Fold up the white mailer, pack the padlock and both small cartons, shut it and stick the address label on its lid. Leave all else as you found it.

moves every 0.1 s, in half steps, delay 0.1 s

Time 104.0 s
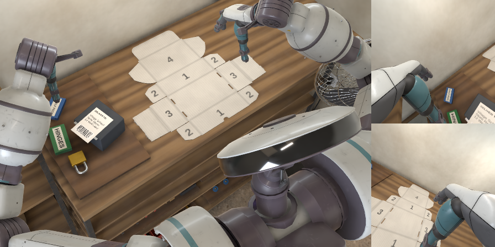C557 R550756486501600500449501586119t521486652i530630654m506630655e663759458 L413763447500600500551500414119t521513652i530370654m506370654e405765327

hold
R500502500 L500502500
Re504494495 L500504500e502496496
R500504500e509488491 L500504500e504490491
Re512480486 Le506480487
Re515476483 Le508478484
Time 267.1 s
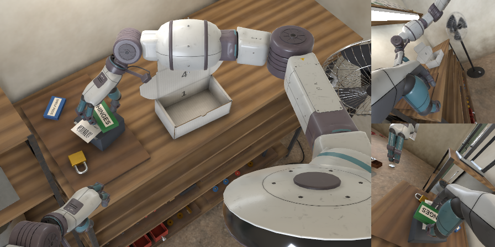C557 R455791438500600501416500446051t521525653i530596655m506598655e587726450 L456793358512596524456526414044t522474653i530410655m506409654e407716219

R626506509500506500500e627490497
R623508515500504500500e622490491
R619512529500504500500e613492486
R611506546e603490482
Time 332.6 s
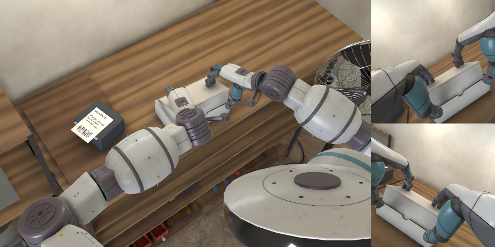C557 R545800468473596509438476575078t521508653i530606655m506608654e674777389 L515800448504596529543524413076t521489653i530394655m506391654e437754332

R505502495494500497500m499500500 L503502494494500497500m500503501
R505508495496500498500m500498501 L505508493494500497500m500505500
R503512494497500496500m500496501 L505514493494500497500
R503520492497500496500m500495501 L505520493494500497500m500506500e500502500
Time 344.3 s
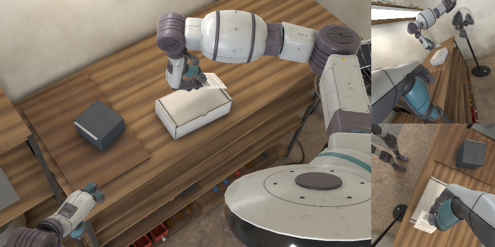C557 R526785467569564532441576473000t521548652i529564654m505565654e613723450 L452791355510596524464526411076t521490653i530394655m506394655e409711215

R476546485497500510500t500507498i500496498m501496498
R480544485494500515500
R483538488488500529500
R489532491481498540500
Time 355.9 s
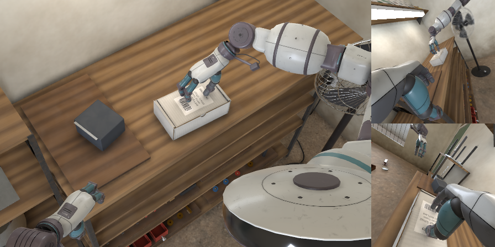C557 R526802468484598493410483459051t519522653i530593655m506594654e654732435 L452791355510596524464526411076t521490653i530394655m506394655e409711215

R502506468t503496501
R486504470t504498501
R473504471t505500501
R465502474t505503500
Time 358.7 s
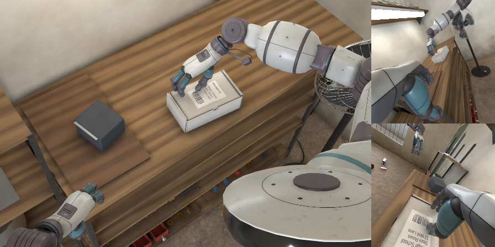C557 R521802474484598493410483460045t521528652i530593655m506594654e647738437 L452791355510596525464526411076t521490653i530394655m506394655e409711215

Rt499480501
R502498502t499478501i500501500m500501500
R506482503t499473501i500505500m500505500
R508462503t500474499i500507500m500507500
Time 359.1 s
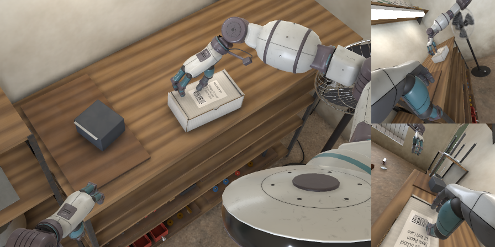C557 R521802474485599493410483460051t520522653i530593655m506594654e647738437 L452791355510596524464526411076t521490653i530394655m506394655e409711215

R508434497500502502500t501497500
R509414489500506500500t501511500
R516408472498516498500t501514500
R523414457498524496500t501509500
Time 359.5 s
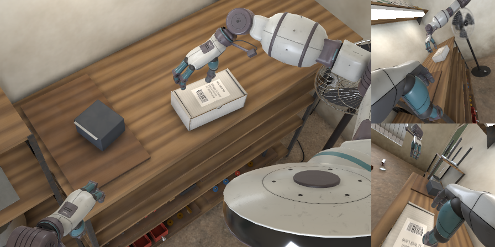C557 R523793474484598493410483461077t520503653i530600655m506600654e650733436 L452791356510596524463526411076t521490653i530394655m506394655e409711215

R531426445498532496500
R535438442498534498500t500502500
R535452444496534498500
R530462451498528498500
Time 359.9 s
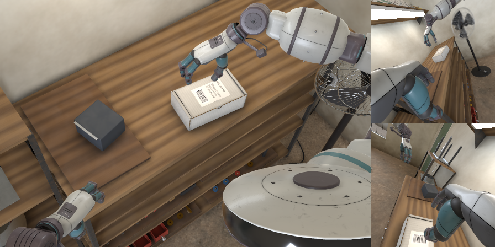C557 R528774464486599496403485481065t521515653i530600655m506601654e664720431 L452791355510596524464526411076t521490653i530394655m506394655e409711215

R516480470498518498500
hold
hold
R500502504
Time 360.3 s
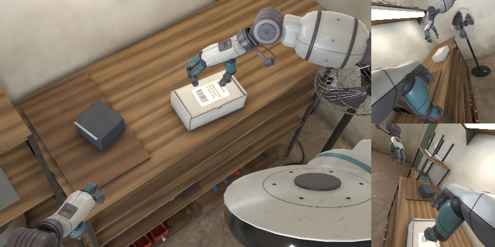C557 R533769457487599497401487495065t521515653i530600655m506601654e671713426 L452791355510596525464526411076t521490653i530394655m506394655e409711215

hold
hold
hold
R500500500
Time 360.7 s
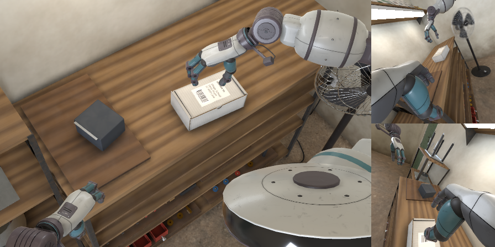C557 R532769457487599497401487494065t521515653i530600655m506601654e671713426 L452791356510596524463526411076t521490653i530394655m506394655e409711215

hold
hold
R500500500
hold
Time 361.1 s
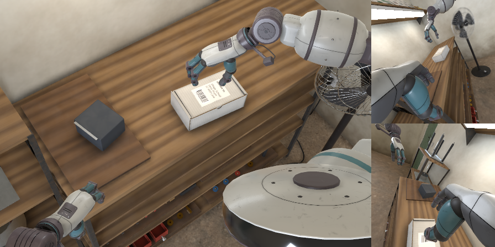C557 R532769457487599497401487494065t521515653i530600655m506601654e671713426 L452791355510596524464526411076t521490653i530394655m506394655e409711215

hold
hold
hold
hold
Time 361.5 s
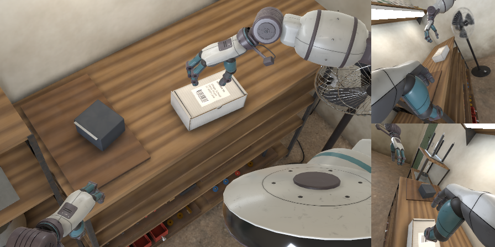C557 R532769457487599497401487494065t521515653i530600655m506601654e671713426 L452791355510596524464526411076t521490653i530394655m506394655e409711215

hold
hold
hold
hold
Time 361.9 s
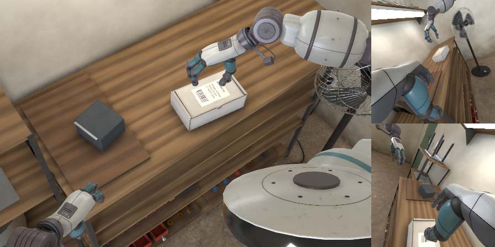C557 R532769457487599497401487494065t521515653i530600655m506601654e671713426 L452791355510596524464526411076t521490653i530394655m506394655e409711215

done
